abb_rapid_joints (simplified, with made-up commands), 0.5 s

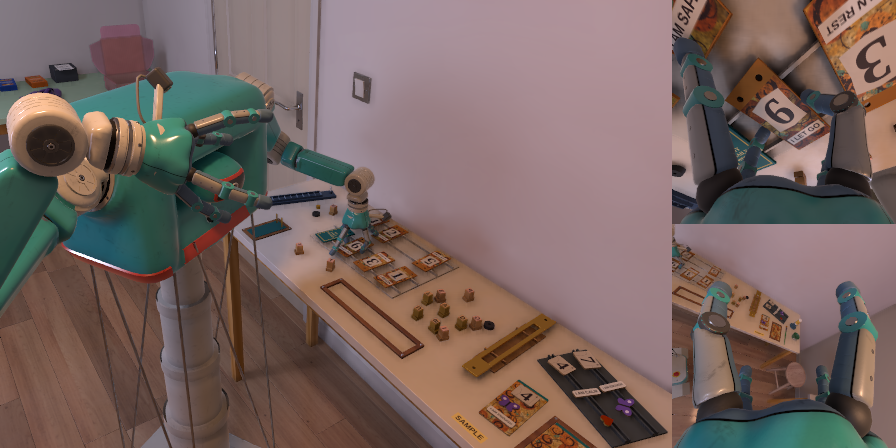R joints 33 72 23 122 -68 74 -80, 377 -285 620, 54 77 -34, 77 -61 -15, 126, tips 0 -73 123, 72 0 123, 0 72 123, -72 0 123. L joints -22 45 5 106 45 -84 158, 222 512 23, 0 0 -100, 92 -40 0, 52, tips 0 33 123, 92 0 112, 0 -33 123, -91 0 113. Torso joints 580. Base. Camera 728 -792 898, -35 79 -50, 90 43 5
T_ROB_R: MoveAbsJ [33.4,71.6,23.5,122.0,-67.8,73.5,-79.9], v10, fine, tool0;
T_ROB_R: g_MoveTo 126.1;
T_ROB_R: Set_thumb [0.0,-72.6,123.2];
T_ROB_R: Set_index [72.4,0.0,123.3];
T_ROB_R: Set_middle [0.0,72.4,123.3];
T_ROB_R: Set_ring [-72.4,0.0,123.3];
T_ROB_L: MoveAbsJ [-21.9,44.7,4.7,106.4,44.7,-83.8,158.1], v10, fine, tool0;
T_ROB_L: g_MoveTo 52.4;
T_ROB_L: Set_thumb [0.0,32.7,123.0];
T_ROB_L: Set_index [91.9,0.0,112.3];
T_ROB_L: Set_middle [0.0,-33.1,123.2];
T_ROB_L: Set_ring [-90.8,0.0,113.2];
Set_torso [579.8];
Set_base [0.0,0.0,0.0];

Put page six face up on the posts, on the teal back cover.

T_ROB_R: MoveAbsJ [33.4,71.6,23.5,122.0,-67.8,73.5,-79.8], v10, fine, tool0;
T_ROB_L: MoveAbsJ [-24.0,46.4,8.1,111.7,47.1,-87.6,159.6], v80, fine, tool0;
T_ROB_L: g_MoveTo 37.3;
T_ROB_L: Set_thumb [0.0,30.3,122.5];
T_ROB_L: Set_index [93.6,0.0,110.7];
T_ROB_L: Set_middle [0.0,-30.0,123.1];
T_ROB_L: Set_ring [-93.5,0.0,110.0];
Set_base [0.3,0.0,0.0];
